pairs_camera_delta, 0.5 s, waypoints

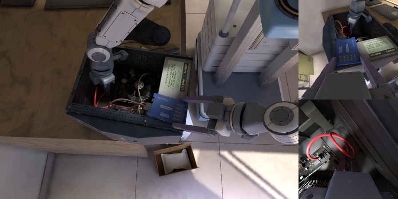R -163 -33 762, -12 45 89, -58 -76 30, 13. L 90 35 558, -68 -3 73, 36 -88 30, 69. Camera 728, -5 -34 -94

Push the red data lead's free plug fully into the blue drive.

R: position x=+14 y=-16 z=-89 rotation rx=+1.4 ry=+6.9 rz=+14.0 grip=-13 | L: position x=+0 y=+0 z=-1 rotation rx=+0.0 ry=-0.1 rz=+0.0 grip=-10
